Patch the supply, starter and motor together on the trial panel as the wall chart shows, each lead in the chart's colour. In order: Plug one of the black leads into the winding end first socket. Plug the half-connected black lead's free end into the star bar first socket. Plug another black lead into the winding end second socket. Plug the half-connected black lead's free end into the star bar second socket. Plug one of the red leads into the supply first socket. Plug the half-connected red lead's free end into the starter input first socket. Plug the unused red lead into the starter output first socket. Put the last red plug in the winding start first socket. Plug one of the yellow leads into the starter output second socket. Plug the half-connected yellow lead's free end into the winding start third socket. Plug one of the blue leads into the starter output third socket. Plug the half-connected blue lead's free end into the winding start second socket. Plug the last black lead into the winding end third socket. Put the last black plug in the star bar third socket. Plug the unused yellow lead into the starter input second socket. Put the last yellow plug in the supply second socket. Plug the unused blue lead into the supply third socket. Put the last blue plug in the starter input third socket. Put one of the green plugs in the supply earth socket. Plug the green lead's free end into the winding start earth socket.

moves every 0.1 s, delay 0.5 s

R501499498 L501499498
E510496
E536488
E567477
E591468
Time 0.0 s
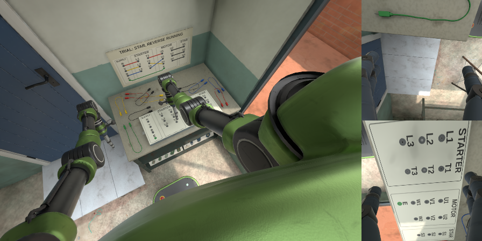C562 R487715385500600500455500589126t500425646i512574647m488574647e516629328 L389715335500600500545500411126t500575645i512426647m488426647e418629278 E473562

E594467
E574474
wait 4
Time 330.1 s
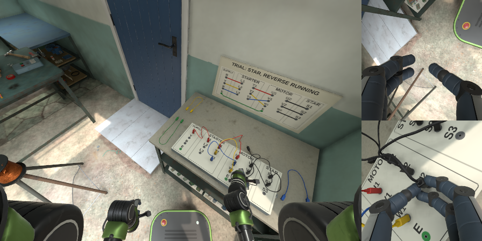C553 R586701305556578528506530405000t500490645i512512647m488497642e558641190 L446714272493590543516544411021t500520645i512481647m488481647e443634181 E500553

R502512501t500519490i500476488m500493496
R502512501t500522488i500474486m500492495
R502513501t500524486i500472485m500490494
R502513501t500527484i500470483m500488493
R502512502t500529481i500472486m500489493
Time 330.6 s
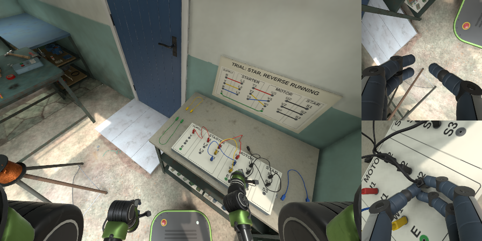C552 R587703306556578528506530405000t500490645i512511646m488497642e558641190 L446714272493590543516544412021t500520645i512481647m488481647e443634181 E500553

hold
hold
hold
R500506500t500521488i500478491m500492496
R499503500t500507497i500492498m500497499
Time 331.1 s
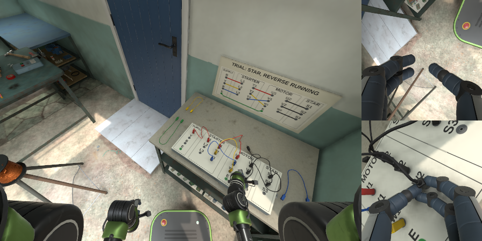C552 R587705306556578528506530405000t500492643i512512646m488495640e557642191 L447714273493590543516544412021t500520645i512481647m488481647e444634181 E500553

R499502500t500499500i500501500m500501500
R499502500t500498500i500502500m500502500
Rt500498500i500503500m500504500
Rt500497500i500503500m500505501
R499498500t500494501i500506500m500517504
R499496500t500493502i500507500m500518505
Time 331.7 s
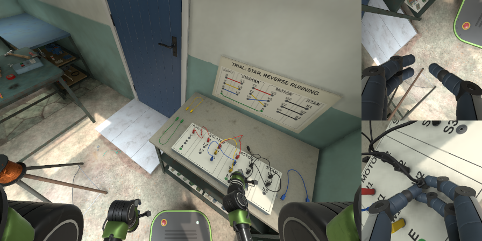C552 R587705306556578528506530405000t500492643i512512646m488495641e558642191 L447714273493590543516544412021t500520645i512481647m488481647e444634181 E500553

R499493500t500494502i500503500m500516505
R498491500t500496501i500499500m500510503
R496487498t500497500i500498500
R493481498501500502500t500497500i500499500m500505501
R488473499503505508500m500503500
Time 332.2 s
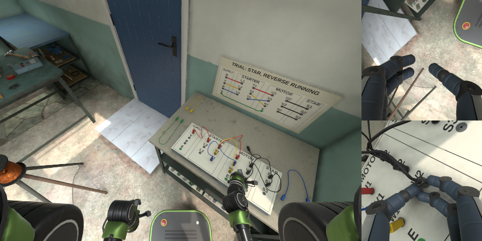C553 R586705305556578528506530405005t500487644i512517647m488501642e558641191 L446714272493590543516544411021t500520645i512481647m488481647e443634181 E500553

R484464503506512516500
R478452505509519525500m500501500
R475444510510525531500
R476449529509527531500
R480460552507527528500
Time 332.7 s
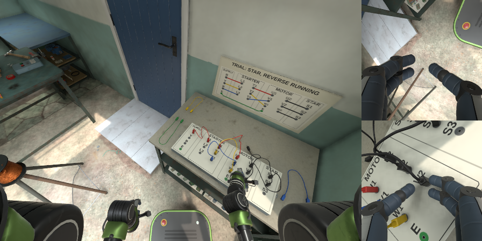C553 R585702305555578528506530405021t500480645i512519647m488518646e560640189 L446714272493590543516544411021t500520645i512481647m488481647e443634181 E500553

R485473573503526524500
R491480584501525521500
R496482588498523520500
R502480589497523520500
R509477587495523521500
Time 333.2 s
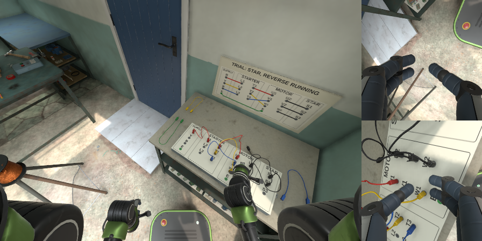C552 R577685307536589527474537411023t500479645i512520647m488520647e564642192 L446714272493590543516544412021t500520645i512481647m488481647e443634181 E500553

R517473585494524522500
R526471581492526525500
R533471575491529527500
R529481565491533528500
R517494555494535527500
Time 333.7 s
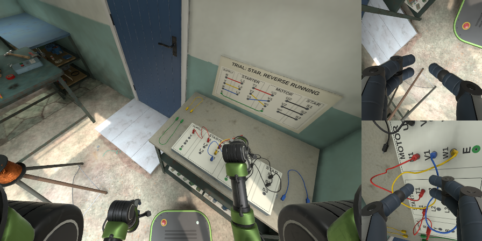C553 R573676336516597519437525427023t500479645i512520647m488520647e558658233 L446714272493590543516544411021t500520645i512481647m488481647e443634180 E500553

R488508546501534519500
R463515539509532510500
R454513532516529502500
R460507527520527498500
R476502520520523497500
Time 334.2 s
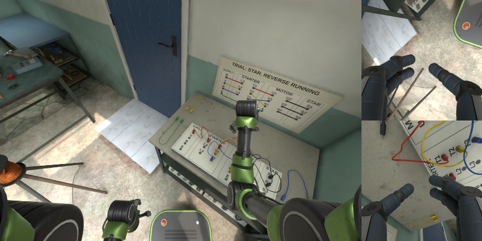C553 R581667367488599508412493454023t500479645i512520647m488520647e562652279 L446714272493590543516544411021t500520645i512481647m488481647e443634180 E500553

R491500514517518498500
R499500507511512499500
hold
hold
hold
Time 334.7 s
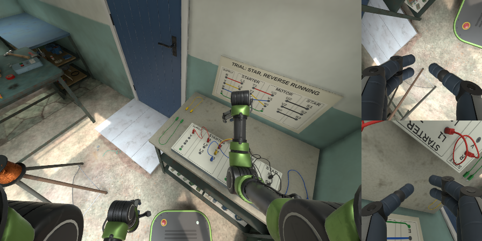C553 R572671383479594525402480491023t500479645i512520647m488520647e560648288 L446714272493590543516544411021t500520645i512481647m488481647e443634180 E500553

R500499499
hold
hold
hold
R501499498
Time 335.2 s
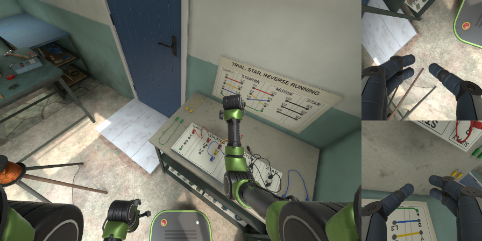C553 R569671387486590542402482505023t500479645i512520647m488520647e558649284 L446714272493590543516544411021t500520645i512481647m488481647e443634180 E500553

R500499497
hold
R500499498
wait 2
B499500496
B498502483
B496503465
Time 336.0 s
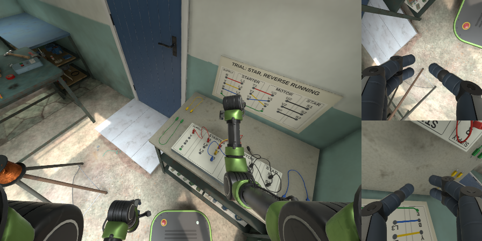C553 R570671387486590542402482505023t500479645i512520647m488520647e558650284 L446714272493590543516544411021t500520645i512481647m488481647e443634180 E500553

B494505449
B492506438
B491507433
B491506433
B493506440
B495505453
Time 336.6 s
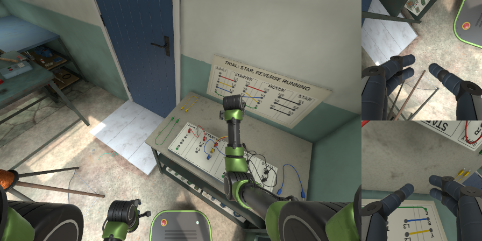C553 R570671386486590542402482505023t500479645i512520647m488520647e557650285 L446714272493590543516544411021t500520645i512481647m488481647e444634179 E500553

B496503470
hold
hold
hold
hold
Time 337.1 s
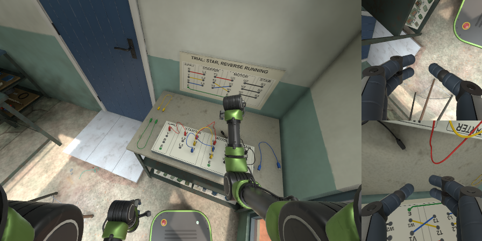C553 R570671387486590542402482505023t500479645i512520647m488520647e557650286 L446714272493590543516544411021t500520645i512481647m488481647e444634180 E500553

hold
hold
R501510498
R503523497501501500500
R505542496500501500500
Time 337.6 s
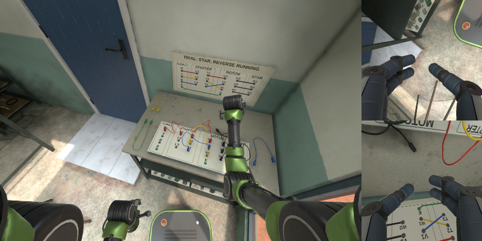C553 R570671387486590542402482505023t500479645i512520647m488520647e558650284 L446714272493590543516544411021t500520645i512481647m488481647e443634180 E500553

R506554496
R506561497499501500500
R504560499
R502552501
R501541501
R500526501501500500500
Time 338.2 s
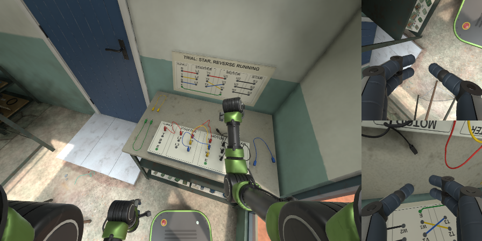C553 R570677386486590542402482506023t500479645i512520647m488520647e558651282 L446714272493590543516544411021t500520645i512481647m488481647e443634180 E500553

hold
hold
hold
hold
R498507503
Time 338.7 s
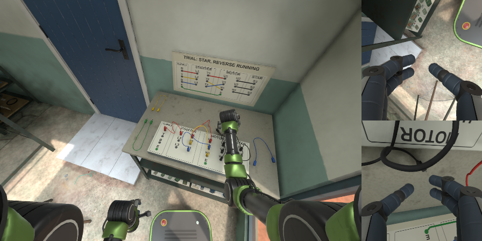C553 R572698386487590541402482507023t500479645i512520647m488520647e558652279 L446714272493590543516544411021t500520645i512481647m488481647e443634180 E500553

R496514506500499499500
R495521510
R494524510
R495524509
R496522507
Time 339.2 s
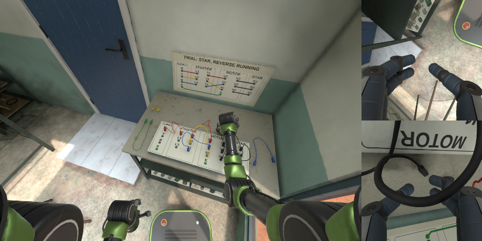C553 R572702387486590542402482507023t500479645i512520647m488520647e558652278 L446714272493590543516544411021t500520645i512481647m488481647e443634180 E500553

R498518505500500500500
R499514502
R499508501
hold
hold
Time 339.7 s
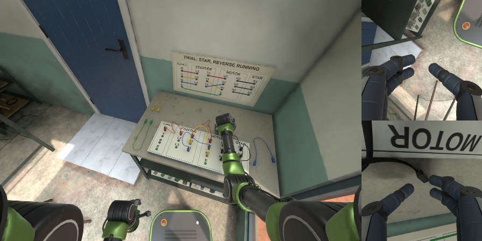C553 R570710390487590542402483506023t500479645i512520647m488520647e558651282 L446714272493590543516544411021t500520645i512481647m488481647e443634180 E500553

R500500499t500504500i500496500m500496500
Rt500505500i500495500m500495500
Ri500495500m500495500
R500500499t500505500i500495500m500495500
Rt500505500i500495500m500495500
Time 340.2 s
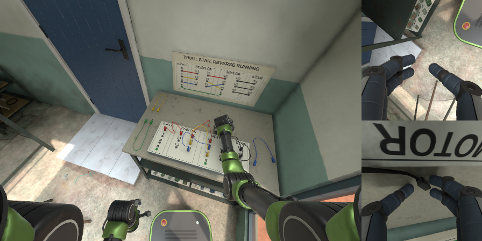C553 R570714391487590542402483506023t500479645i512520647m488520647e558650284 L446714272493590543516544411021t500520645i512481647m488481647e443634180 E500553

Rt500505500i500495500m500495500
Rt500505500i500495500m500495500
Rt500499500i500499500m500495500
Rt500499500m500494500
Rm500494499
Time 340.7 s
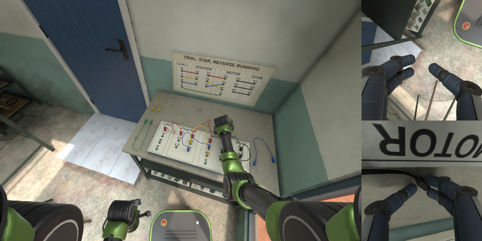C553 R570715391487590542402483506012t500485645i512514647m488514647e558650284 L446714272493590543516544411021t500520645i512481647m488481647e443634180 E500553

Rt500514494i500489495m500492496
Rt500526486i500479490m500483490
Rt500533479i500472485m500478486
Rt500527482m500483489
R500501499m500485491
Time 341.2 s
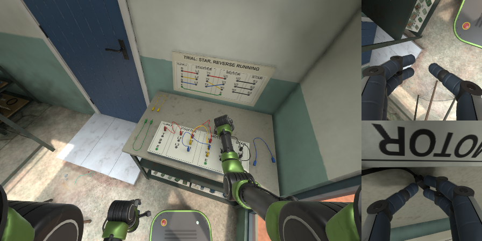C553 R570714392487590542402483506007t500486646i512512647m488508647e558650284 L446714272493590543516544411021t500520645i512481647m488481647e443634180 E500553

R500502499m500487492
hold
Ri500473486
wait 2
R500491498498494500500
R500480496496487500500
R501470489493477499500t500524485i500475487m500489493
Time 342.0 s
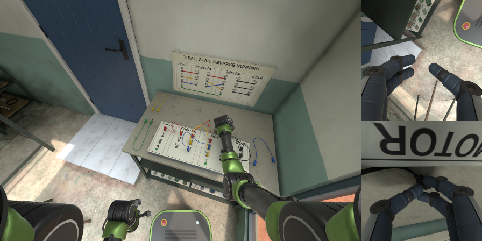C553 R570714392487590542402483506000t500494642i512510646m488498641e558650284 L446714272493590543516544411021t500520645i512481647m488481647e443634180 E500553

R503463482491470498500t500519489i500480490m500493496
R514454479490466496500t500513493i500484493m500497498
R526444482491466494500t500510496i500487495m500499500
R536435491495469491500t500513494i500485494m500496499
R539430498500473487500t500517491i500482492m500493496
R531430496507474481500t500520488i500480490m500490494
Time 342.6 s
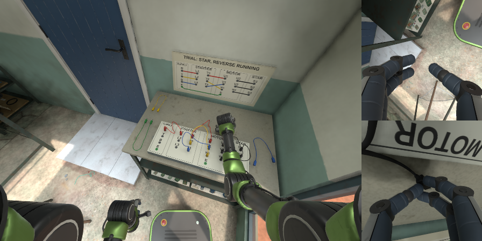C553 R570709390482592535402483492000t500494643i512510646m488498642e558650283 L446714272493590543516544411021t500520645i512481647m488481647e443634180 E500553

R517436487511474475500t500515492i500484493m500494497
R496454467514473470500t500514493i500485494m500496498
R477474447514473469500t500517491i500483492m500494497
R467493431513474470500t500520488i500480490m500491495
R464503422511476473500t500522486i500478489m500489493
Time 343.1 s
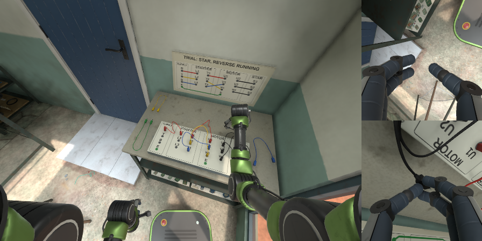C553 R580687385481596520411492454000t500493643i512509646m488499643e562650282 L446714272493590543516544411021t500520645i512481647m488481647e443634180 E500553

R468508418509477476500t500525483i500475487m500487492
R473508415507478478500t500526482i500474486m500486491
R480507413505478478500m500487492
R489508412504479477500
R502514417501480474500
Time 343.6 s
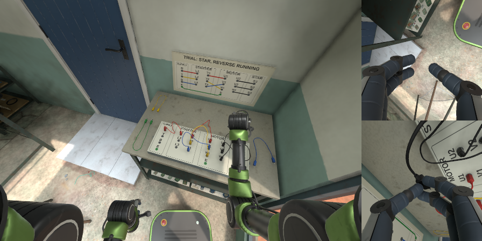C553 R577674371508594534437531429000t500494643i512510646m488499642e558657263 L446714272493590543516544411021t500520645i512481647m488481647e443634180 E500553

R515525427498483470500
R525541450492488465500
R529553474487493462500
R520552492486496462500t500522487i500477489m500491495
R508543500487498464500t500517491i500482492m500495498
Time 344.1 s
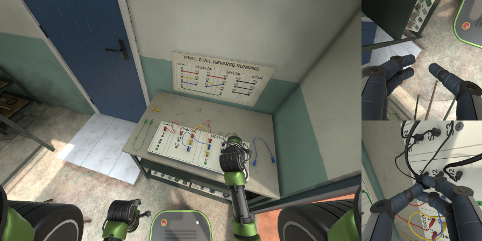C553 R569676339524585546471552419000t500494643i512510646m488497641e559655219 L446714272493590543516544411021t500520645i512481647m488481647e443634181 E500553

R496529501491498470500t500512494i500486494m500499499
R492518501494498476500t500511495i500487495m500499500
R495511500497498485500
R501507501m500498499
R509505502
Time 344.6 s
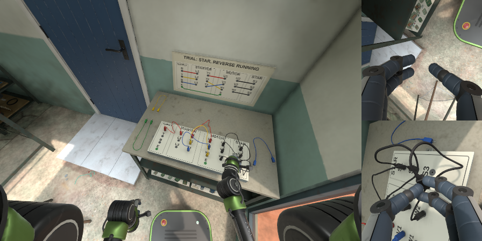C552 R579692324555572542506546411000t500494643i512510646m488497642e564647201 L446714272493590543516544412021t500520645i512481647m488481647e443634181 E500553

R515503504
R518501504
R519500504
R517500503
R514500503
